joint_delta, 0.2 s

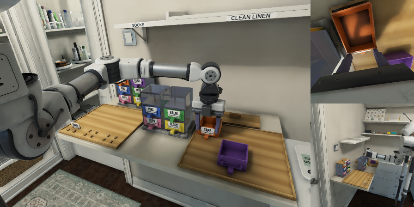R joints -14 96 94 91 84 86 103, 709 -293 54, 0 0 -100, 0 -100 0, 62. Torso joints 657. Base. Camera 89 -408 456, 80 43 -42, 45 -89 -8

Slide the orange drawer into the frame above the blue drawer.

R499500500505500500496500 B500500500
